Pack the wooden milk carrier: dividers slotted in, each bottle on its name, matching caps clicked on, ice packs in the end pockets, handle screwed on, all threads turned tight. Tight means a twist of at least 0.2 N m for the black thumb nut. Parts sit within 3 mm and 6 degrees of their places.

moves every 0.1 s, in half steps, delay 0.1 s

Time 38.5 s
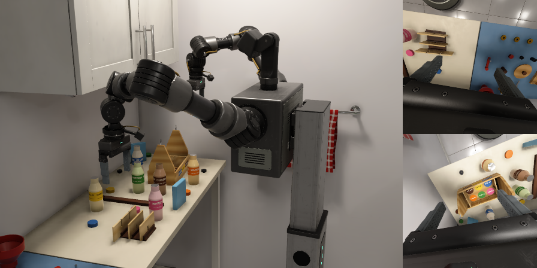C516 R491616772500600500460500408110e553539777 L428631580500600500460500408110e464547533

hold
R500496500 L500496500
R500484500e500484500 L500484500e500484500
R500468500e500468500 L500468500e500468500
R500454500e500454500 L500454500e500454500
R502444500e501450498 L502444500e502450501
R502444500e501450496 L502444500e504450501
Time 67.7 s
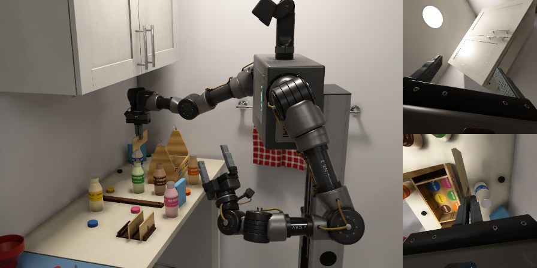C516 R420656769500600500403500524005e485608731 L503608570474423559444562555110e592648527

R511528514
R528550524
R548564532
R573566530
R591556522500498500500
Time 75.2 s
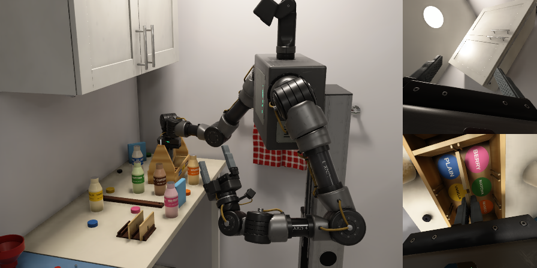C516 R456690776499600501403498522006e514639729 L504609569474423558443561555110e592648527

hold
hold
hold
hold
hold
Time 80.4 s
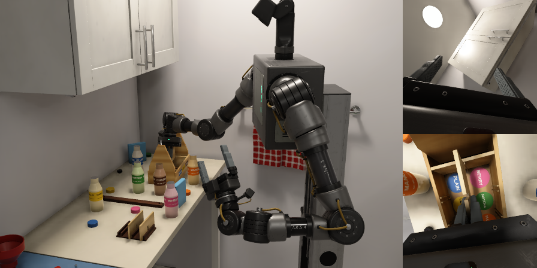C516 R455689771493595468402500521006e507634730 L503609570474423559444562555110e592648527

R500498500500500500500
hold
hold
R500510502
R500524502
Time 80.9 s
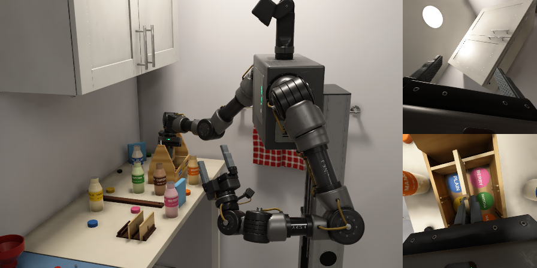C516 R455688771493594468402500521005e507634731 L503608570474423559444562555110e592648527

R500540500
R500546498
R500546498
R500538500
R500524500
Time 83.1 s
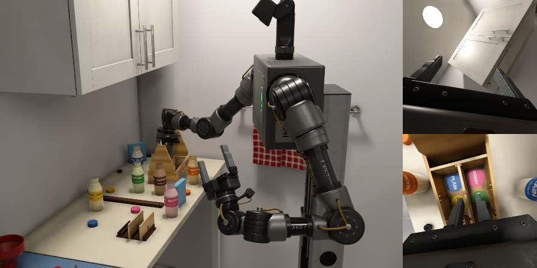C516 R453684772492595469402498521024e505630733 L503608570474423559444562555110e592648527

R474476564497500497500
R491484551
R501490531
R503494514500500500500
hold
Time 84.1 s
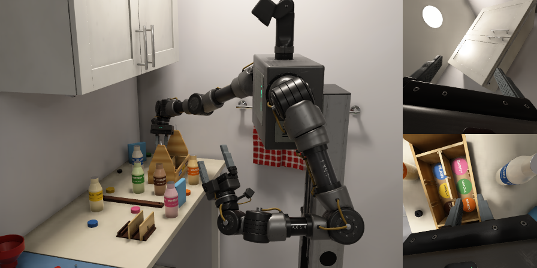C516 R445677787493594468402500521030e497609747 L503608570474423559444562555110e592648527

B500500529
R495500497 B500500545
R495498495 B500500557
R497498495 L501500496 B500500567
B500500573
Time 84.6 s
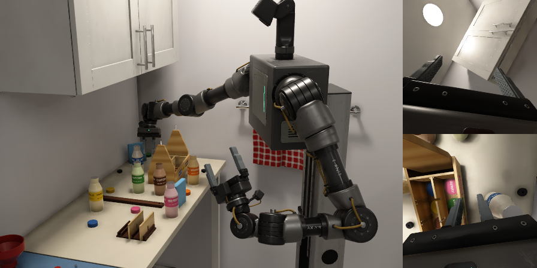C516 R427677770496594467400500510030e483608737 L510608562467423555438562548110e604648529

B499500576
R500500500 L502500500 B499500576
B499500572
B499500564
B499500551
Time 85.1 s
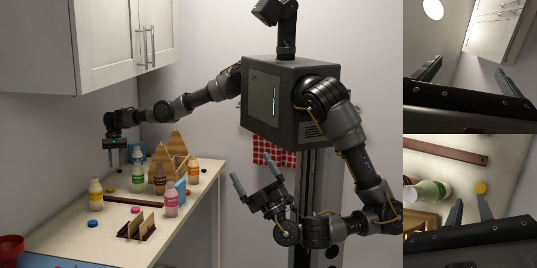C516 R395677725505594467401500483030e458608708 L530608546454423545427562530110e629648539

R501500504 B500500539
B500500523
R501500506 L499500502
R501500506 L497500503
hold
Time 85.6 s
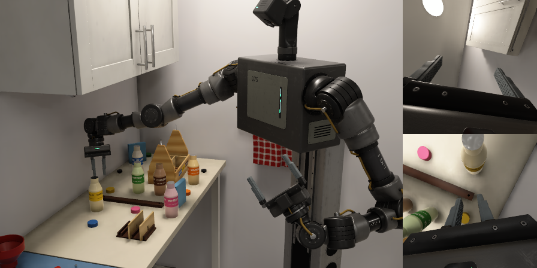C516 R384677702509594469404500472030e449608693 L540609540449423539424562521110e639648546

hold
hold
hold
R509504494501502504500
R522508487502504508500
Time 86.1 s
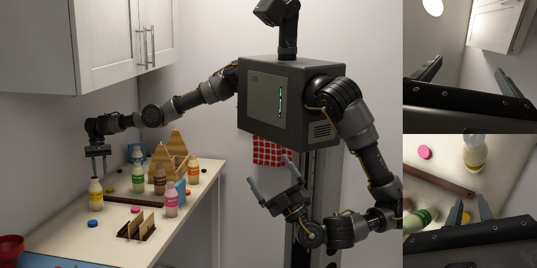C516 R385677703509594468404500472030e450609693 L540609541449423539424562521110e639648545

R541516466503508512500
R555518446502510518500
R563520426501514522500
R564514413499516523500
R560510404494518520500
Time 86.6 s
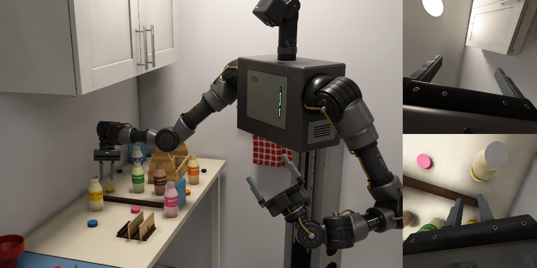C516 R393680696497595470403490478030e466633682 L540609541449423539424562521110e639648545

R555508401493520516500
R553506400491520512500
R550504396490520509500
R548502397488520503500
R547502393489520498500e555522463
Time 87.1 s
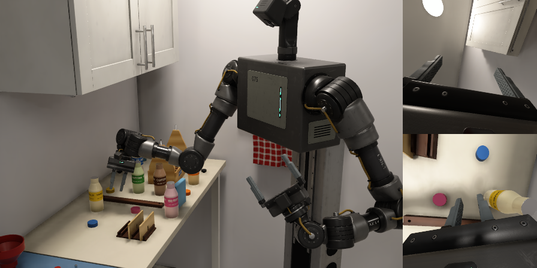C516 R408682670477592467403474497030e488649666 L540609541449423539424562521110e639648545

R546500395490520492500
R546500395491520488500
R546500397492520483500
R546502397495518481500
R544502399499518478500
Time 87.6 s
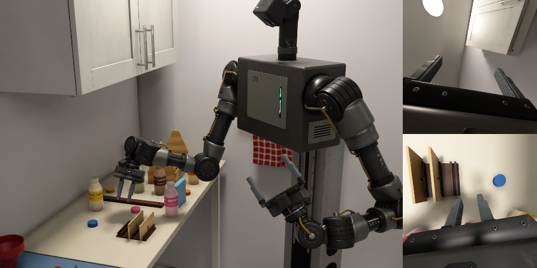C516 R420682644477591465403481516030e500653661 L540609541449423539424562521110e639648545

R542500406503516477500
R535502420504512481500
R526502436505510485500
R519502457504506489500
R513502475503504493500
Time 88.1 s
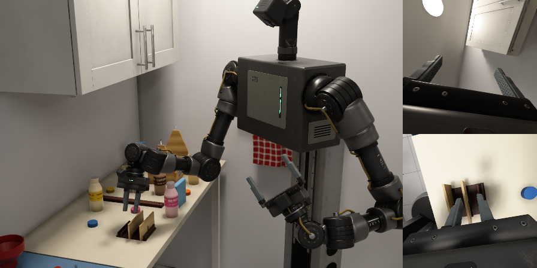C516 R429683622488594469404497528030e498653661 L540609541449423539424562521110e639648545

R506502488501502496500
hold
hold
hold
R500514502500498500500
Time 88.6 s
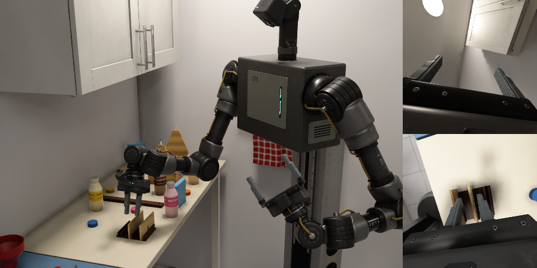C516 R431683618491595471405500530030e497652661 L540609541449423539424562521110e639648545

R499530502
R500540502498498500500
R500538500
R500534500
R500528500
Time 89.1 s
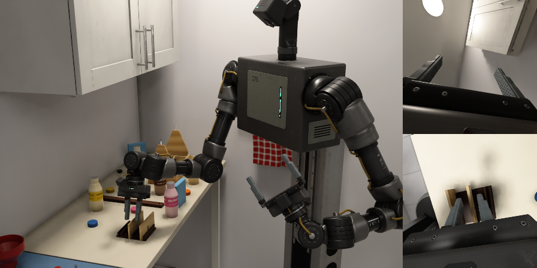C516 R431690619491595470404500529030e501653655 L540609541449423539424562521110e639648545

R500520500
R500512500
R500506500
hold
hold
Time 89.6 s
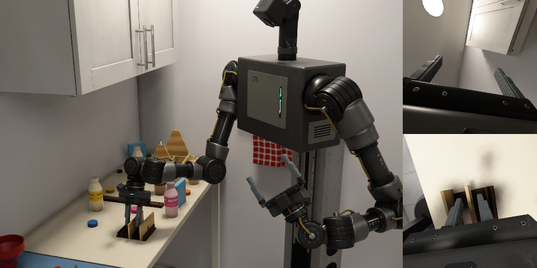C516 R431694619491595470404500529030e504652650 L540609541449423539424562521110e639648545

R500500500500500500470
hold
hold
hold
hold
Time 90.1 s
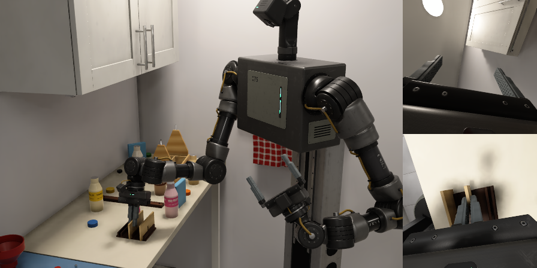C516 R431695618491595470404500529005e504652650 L540609541449423539424562521110e639648545

hold
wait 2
R500494502
R500488502
R498476500
R496464501500502500500
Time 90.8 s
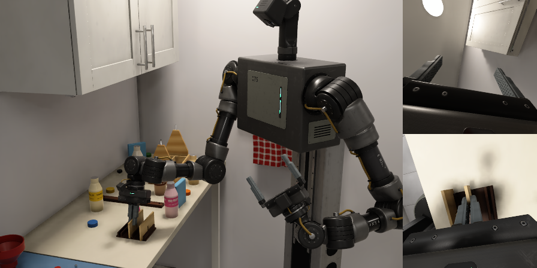C516 R431693619491595470404500529005e503652651 L540609541449423539424562521110e639648545

R478444511500506500500
R458430522500512500500
R433432532500520500500
R417442540500526500500
R410448545500530498500
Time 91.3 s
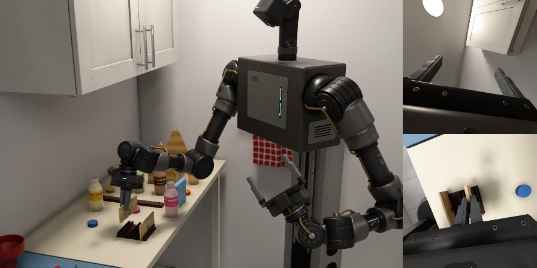C516 R421679623488595472408500539005e492650661 L540609541449423539424562521110e639648545

R410450547500532500500
R411448549500534500500
R413446549500534502500
R417446550500532502500
R427450548500528502500
